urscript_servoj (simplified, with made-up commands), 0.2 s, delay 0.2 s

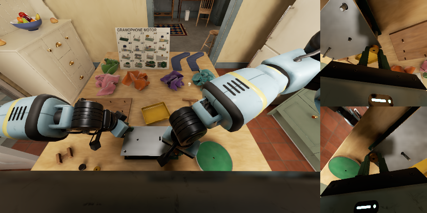R joints 128 19 -116 133 86 -66 -39, 299 -65 94, 0 0 -100, 50 87 0, 24. L joints 99 53 -91 137 -124 71 48, 400 144 98, 32 -25 -91, 64 77 1, 25. Torso joints 432. Base. Head 0 52. Camera 175 0 535, 62 0 -79, 0 -100 0
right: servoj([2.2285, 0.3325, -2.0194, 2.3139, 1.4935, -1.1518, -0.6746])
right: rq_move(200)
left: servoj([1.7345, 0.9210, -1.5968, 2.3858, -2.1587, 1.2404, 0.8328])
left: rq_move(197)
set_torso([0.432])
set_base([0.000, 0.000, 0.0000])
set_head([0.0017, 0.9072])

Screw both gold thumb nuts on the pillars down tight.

right: rq_move(213)
left: servoj([1.7307, 0.9208, -1.5993, 2.3845, -2.1648, 1.2380, 0.8333])
left: rq_move(162)
